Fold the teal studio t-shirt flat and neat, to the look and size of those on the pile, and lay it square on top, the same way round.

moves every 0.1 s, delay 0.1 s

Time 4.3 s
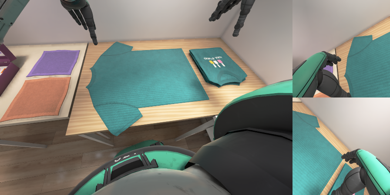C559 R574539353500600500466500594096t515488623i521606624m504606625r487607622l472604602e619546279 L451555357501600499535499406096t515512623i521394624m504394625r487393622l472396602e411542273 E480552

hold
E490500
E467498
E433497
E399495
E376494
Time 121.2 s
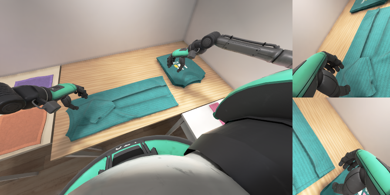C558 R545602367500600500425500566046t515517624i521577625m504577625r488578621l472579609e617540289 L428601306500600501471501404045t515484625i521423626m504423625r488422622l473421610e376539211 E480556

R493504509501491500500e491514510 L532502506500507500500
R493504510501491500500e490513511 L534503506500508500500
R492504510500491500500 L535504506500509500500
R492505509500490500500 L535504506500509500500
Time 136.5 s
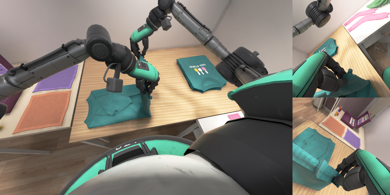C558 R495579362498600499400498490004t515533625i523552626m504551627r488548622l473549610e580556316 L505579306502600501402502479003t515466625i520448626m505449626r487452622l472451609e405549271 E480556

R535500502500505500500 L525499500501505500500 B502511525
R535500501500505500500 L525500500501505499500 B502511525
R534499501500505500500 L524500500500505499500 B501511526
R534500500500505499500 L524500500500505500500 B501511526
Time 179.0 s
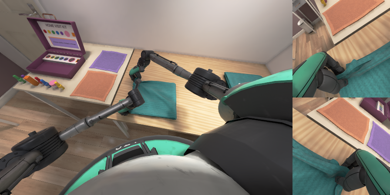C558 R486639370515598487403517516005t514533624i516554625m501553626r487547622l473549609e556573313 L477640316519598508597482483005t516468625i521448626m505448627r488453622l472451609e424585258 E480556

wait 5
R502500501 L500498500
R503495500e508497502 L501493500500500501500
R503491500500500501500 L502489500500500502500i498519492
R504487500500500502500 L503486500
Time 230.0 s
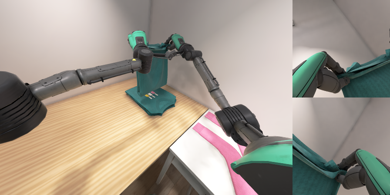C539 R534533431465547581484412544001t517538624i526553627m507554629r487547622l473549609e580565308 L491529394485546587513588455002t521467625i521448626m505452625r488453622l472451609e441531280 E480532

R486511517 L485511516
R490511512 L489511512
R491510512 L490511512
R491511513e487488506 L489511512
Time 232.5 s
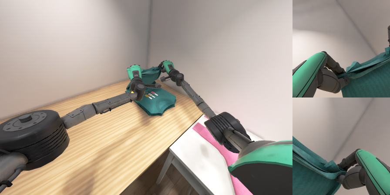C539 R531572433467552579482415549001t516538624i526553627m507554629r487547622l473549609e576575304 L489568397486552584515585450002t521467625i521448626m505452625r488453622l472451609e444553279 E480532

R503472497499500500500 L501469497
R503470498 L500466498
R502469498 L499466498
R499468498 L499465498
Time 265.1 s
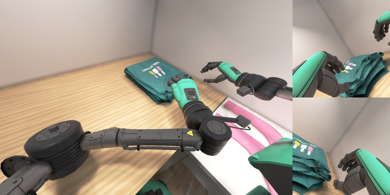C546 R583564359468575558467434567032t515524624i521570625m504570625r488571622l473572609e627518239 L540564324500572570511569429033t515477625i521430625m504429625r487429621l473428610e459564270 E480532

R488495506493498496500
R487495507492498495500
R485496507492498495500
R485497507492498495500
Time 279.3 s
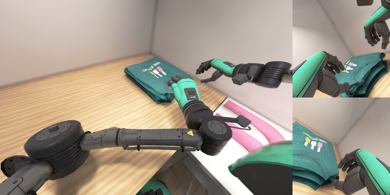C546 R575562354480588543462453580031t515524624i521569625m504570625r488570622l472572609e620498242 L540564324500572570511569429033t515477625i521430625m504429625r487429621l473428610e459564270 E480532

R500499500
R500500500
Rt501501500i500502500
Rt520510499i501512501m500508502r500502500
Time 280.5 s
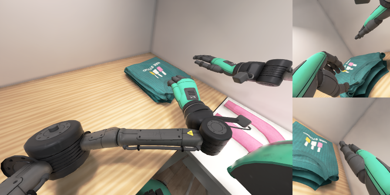C546 R575562354480588542462453580027t559602574i526640601m505649608r483643600l461619590e619497242 L540564324500572570511569429033t515477625i521430625m504429625r487429621l473428610e459564270 E480532

L493495497500501500500t500509500i500491500m500491500r500491500l500490500
L487491495499502500500t500514500i500486500m500486500r500487500l500486500e485497503
L482488494498503500500t500517500i500483500m500484500r500483500l500484498e478490506
L479487494498503500500t500516500i500484500m500484500r500484500l500486497e474484507
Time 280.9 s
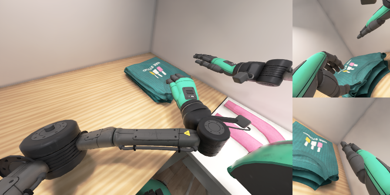C546 R575562354480588542462453580029t556604575i526643597m504653603r483645597l460623585e619497242 L538562323501572569510569428048t515484625i521422625m504421626r487421622l472418610e456564270 E480532

L477486494498503500500e471481507
R498500502 L475486495498504501500l500496499e468478506
R490500510499501500500 L473485496498504501500e465475505
R481500519498501499500 L472485497497504500500e465480500
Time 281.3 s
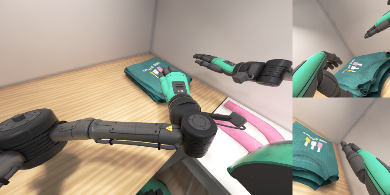C546 R575562355480588542462453580030t556604575i526643597m504653603r483645597l460623585e620497243 L529557321504574567506567426079t515500625i521406626m504406626r487406622l472404607e444557273 E480532

R474502525497501499500 L471486499497504500500e465489495
R472502528497500498500 L470487501497505501500e465495492
R470503530497500498500 L469488502498506501500e463497489
R469503531497501498500 L469488503498507501500e463501486
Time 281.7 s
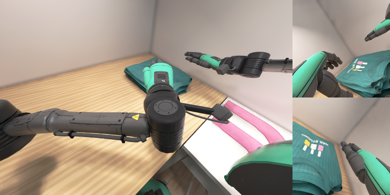C546 R566563364482590539462457582030t556604575i526643597m504653603r483645597l460623585e618497256 L517552320508576564501564423080t515501625i521406626m504405626r487406622l473406607e430551272 E480532

R469503531497501498500 L469488505498507501500e465504482
R469505529497501499500e477497541 L469489506498507501500
R469507528498500499500e478501538 L469489508499506501500
R471511525498500499500 L469491509498506501500
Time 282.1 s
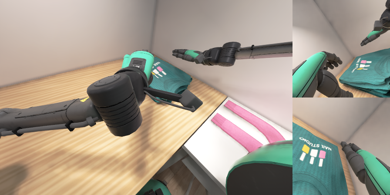C546 R553565376485593534462463585030t556604575i526643597m504653602r483645597l460623585e609494273 L505547322513578561492562422080t515501625i521406626m504405626r487406622l473406607e415551265 E480532

R474514523 L471492510498506501500
R476516521499500499500 L473492510499506501500
R479517519 L475493510499505501500
R481516516499500500500 L477494509499505500500
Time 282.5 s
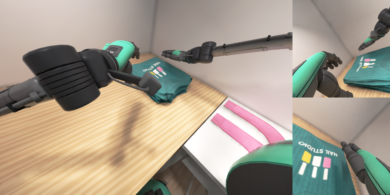C546 R542571385486594531462466586030t556604575i526643597m504653602r483645597l460623585e601497286 L493544326517580558485560422080t515501625i521406626m504405626r487406622l473406607e403550256 E480532

R486515513499500500500 L480495509499504500500
R489511509 L484496508499503500500
R494506504 L491498504
R498502501
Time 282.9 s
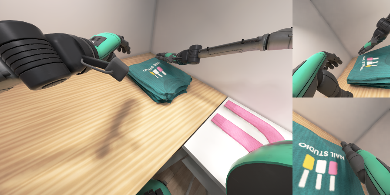C546 R536577391487595529461468586030t556604575i526643597m504653602r483645597l460623585e595501294 L484542329520581555480559422080t515501625i521406626m504405626r487406622l473406607e397549250 E480532

hold
hold
hold
hold
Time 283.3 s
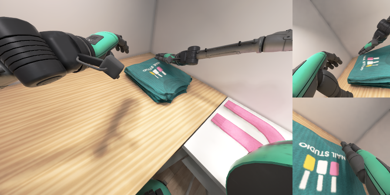C546 R535578391486594530461467586030t556604575i526643597m504653602r483645597l460623585e595502295 L484542330520581555480559422080t515501625i521406626m504405626r487406622l473406607e396549250 E480532

L500500500
L501500500
hold
L500500500
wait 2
R500502500 L496501501500501501500
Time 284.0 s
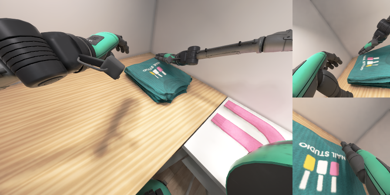C546 R535578391486594530461467586030t556604575i526643597m504653602r483645597l460623585e595502295 L484542330520581555480559422080t515501625i521406626m504405626r487406622l473406607e397549250 E480532

R500506500 L491502503500503501500
R500510500 L485503505500504500500
R500512500 L482504506501505500500
R500513500 L480506507501505501500
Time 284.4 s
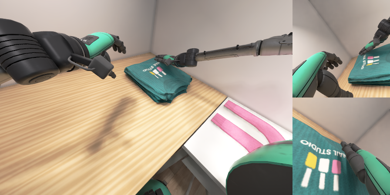C546 R535580392486594530461467586030t556604575i526643597m504653602r483645597l460623585e596505295 L480543331522581554476559423080t515501625i521406626m504405626r487406622l473406607e394549247 E480532

R501515499 L479506508500505501500e487495483
R501516499 L477506508500506501500
R500516500 L476506508500506501500
R499515500500500500500 L476506508500506501500
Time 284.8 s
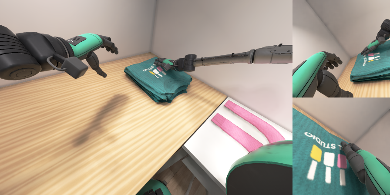C546 R535587391486594530461467586030t556604575i526643597m504653602r483645597l460623585e598510296 L471545334525581553469559425080t515501625i521406626m504405626r487406622l473406607e389547240 E480532

R499514500 L477506508500506501500
R500512500 L478505508501506501500
R501510500 L480505508501505501500
R500507499 L482505507500504501500
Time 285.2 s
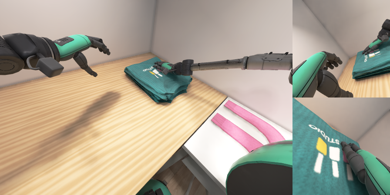C546 R535592392487594530461467586030t556604575i526643597m504653602r483645597l460623585e598515298 L462548338528581552462559429080t515501625i521406626m504405626r487406622l473406607e386546234 E480532

L485504505500504500500
Rt500500499 L490502503
R501502500i501500500m500499500 L496500502500501500500
Rr499499501l499500501
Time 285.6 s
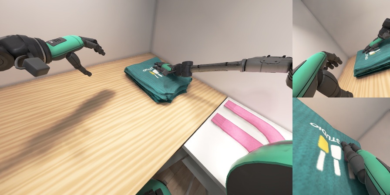C546 R535593392486594531462467586030t555604574i526644596m505654602r483645597l460623585e599517298 L456549340531581550459559430080t515501625i521406626m504405626r487406622l473406607e385545231 E480532

Ri501500501
hold
hold
Ri500498502m499499502l500501499
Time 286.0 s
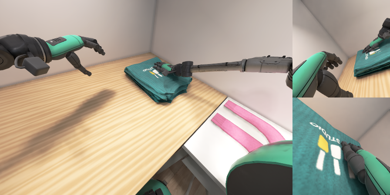C546 R535593392486594531461467586030t556604574i527645596m505654601r482645597l460623585e599517298 L456549340530581550459559430080t515501625i521406626m504405626r487406622l473406607e385545232 E480532

L500500500
Rt500500501i500499501
Rr500499501
hold
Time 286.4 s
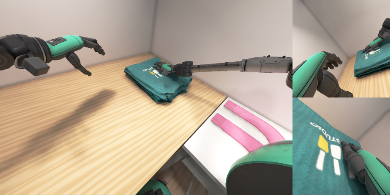C546 R535593392486594531461466586030t556604574i527644596m504654602r482645597l460624584e599517298 L456549340530581550459559430080t515501625i521406626m504405626r487406622l473406607e385545232 E480532

Rt499500500
Ri500498501
R500497500
R500490500
R500483499m500499501
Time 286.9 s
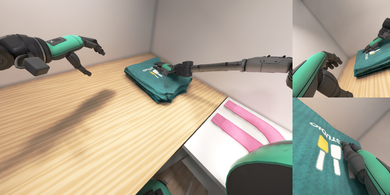C546 R535593392486594531461467586029t555604574i527643597m504653602r483645597l460624584e599517298 L456549340530581550459559430080t515501625i521406626m504405626r487406622l473406607e385545232 E480532

R500478499t501500500
R500475499m500501499r500501500
R500473500i500501500
R502473499m500501499
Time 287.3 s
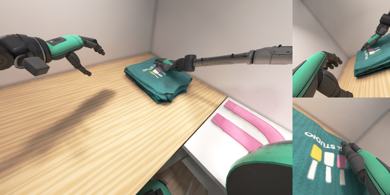C546 R535585391486594530461467586029t556604574i527642597m504653603r482645598l460624584e598510296 L456549340530581550459559430080t515501625i521406626m504405626r487406622l473406607e385545232 E480532

R505474497r500501499
R509475494r500501498
R512475491
R515477490
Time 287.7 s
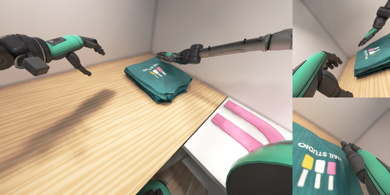C546 R537574390486594530461467586030t556604574i527643597m504654602r482646597l460624584e596499292 L456549340530581550459559430080t515501625i521406626m504405626r487406622l473406607e385545232 E480532

R516480489r500501498
R516483489
R515486490
R510491493r500502497
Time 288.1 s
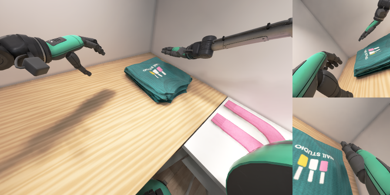C546 R543566386486594530461467586030t556604574i527643597m504654602r483643600l460624584e595489285 L456549340530581550459559430080t515501625i521406626m504405626r487406622l473406607e385545232 E480532

R505496497
hold
hold
hold
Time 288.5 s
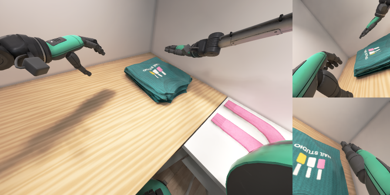C546 R546563384486594530461467586030t556604574i527643597m504654602r483642601l460624584e593485282 L456549340530581550459559430080t515501625i521406626m504405626r487406622l473406607e385545232 E480532

R501499498
R504496494
R508491490501500500500
R512487486
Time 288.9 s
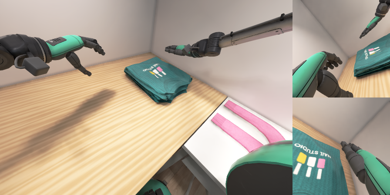C546 R547563383487595530461468586030t556604574i527643597m504654602r483642601l460624584e593484281 L456549340530581550459559430080t515501625i521406626m504405626r487406622l473406607e385545231 E480532

R516485483501501501500
R518482481502501501500
R519481480502500501500
R520481479e495481472
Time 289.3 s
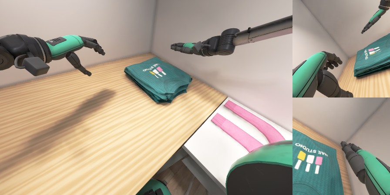C546 R553557377486594532462465586030t556604574i527643597m504654602r483642601l460624584e596480272 L456549340530581550459559430080t515501625i521406626m504405626r487406622l473406607e385545232 E480532

R520480478501500501500e493482471
R520480477501500501500e497486469
R521480477501500501500e501491468
R520481478501500500500e506496468
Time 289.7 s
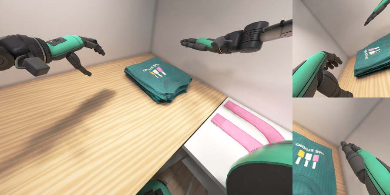C546 R561549368484593534462462585030t556604574i527643597m504654602r483642601l460624584e596474260 L456549340530581550459559430080t515501625i521406626m504405626r487406622l473406607e385545232 E480532

R519482479501500500500e510500468
R518483481501500500500e510503470
R517484482501500501500e509505473
R514487484e508505476
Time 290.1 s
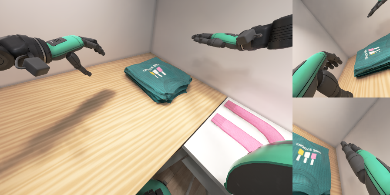C546 R569541360484592536463460584030t556604574i527643597m504654602r483642601l460624584e600475247 L456549340530581550459559430080t515501625i521406626m504405626r487406622l473406607e385545232 E480532

R511488488e507505481
R507493493500500500500e504503489
hold
L500500500
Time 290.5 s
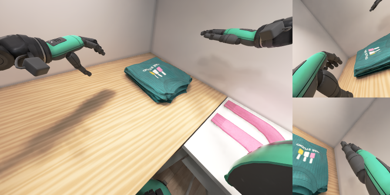C546 R574537355483591537463459583030t556604574i527643597m504654602r483642601l460624584e603477239 L456549340530581550459559430080t515501625i521406626m504405626r487406622l473406607e385545232 E480532

hold
hold
hold
R500499500
R499498500
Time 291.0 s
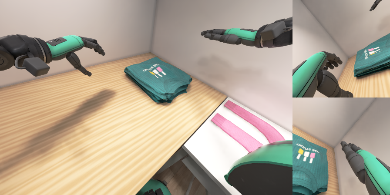C546 R574537355483591537463459584030t556604574i527643597m504654602r483642601l460624584e603477239 L456549340530581550459559430080t515501625i521406626m504405626r487406622l473406607e385545232 E480532

hold
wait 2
Rr500501499
Rt510493504i499496505m500497502
Rt522468520i497484515m500489510r501495504l501499501
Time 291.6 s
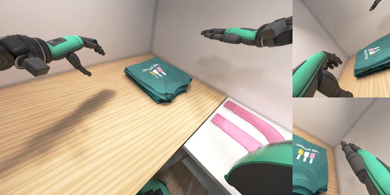C546 R573537355483591537463459584030t556604574i527643597m504654602r483642601l460624584e602476238 L456549340530581550459559430080t515501625i521406626m504405626r487406622l473406607e385545232 E480532

Rt514437538i495475521m500476517r502483513l504493508
Rt481414545i495468521m500462519r503476516l507490511
Rt442412531m500466514r504472514l510484515
Rt449445515i499486507m500478507l508489510
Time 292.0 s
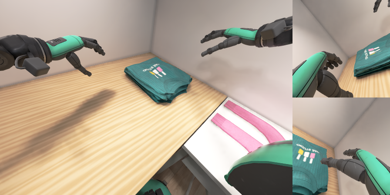C546 R573537355483591537463459584070t564533618i522614620m504622622r485622616l465617593e603476238 L456549340530581550459559430080t515501625i521406626m504405626r487406622l473406607e385545232 E480532

Rt463470500m500490502r501489504
Rt488488497r500496501l502495503
Rt493494498
Rt497497499
